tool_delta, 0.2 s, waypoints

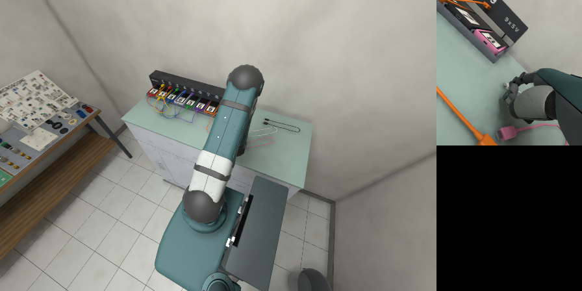R 139 790 585, 12 95 27, 38 -30 88, 0, tips 33 78 95, 28 113 120, 5 40 64. Base. Head -66 55. Camera 784, 0 82 57, 100 0 0

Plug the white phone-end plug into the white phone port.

R516491499501501496500t500500500i501496502m500500500 B500500500
